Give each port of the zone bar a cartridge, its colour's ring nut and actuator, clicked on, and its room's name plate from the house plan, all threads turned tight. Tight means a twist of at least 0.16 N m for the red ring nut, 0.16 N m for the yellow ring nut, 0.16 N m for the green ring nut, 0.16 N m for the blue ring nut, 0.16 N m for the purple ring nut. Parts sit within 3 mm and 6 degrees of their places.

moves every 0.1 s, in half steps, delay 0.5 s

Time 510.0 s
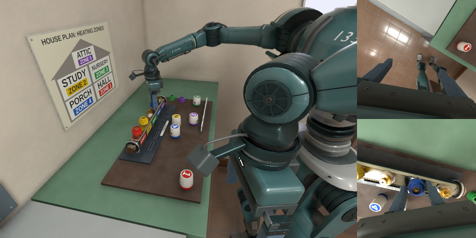C532 R476605443499600499474500597045e544534473 L530574293499600500494500600110e582487248

R500500500500590500500
R500500500500612500500
R500500500500616500500
R500500500500616500500
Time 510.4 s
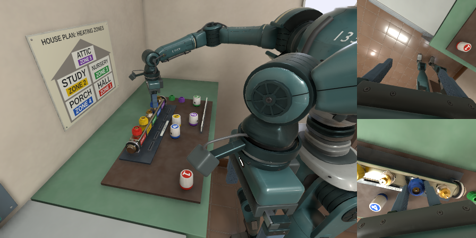C532 R476605443499600499476500597036e544533473 L530574293499600500494500600110e582487248

R500500500500616500500
R500500500500616500500e500494500
R500500500500618500500
R500500500500618500500
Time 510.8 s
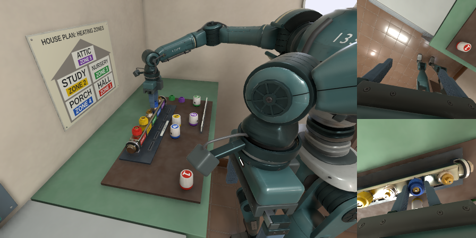C532 R476605443499600499546501589036e544533473 L530574293499600500494500600110e583488248

R500500500500616500500
R500500500500616500500
R500500500500616500500e497494497
R502500501500616500500
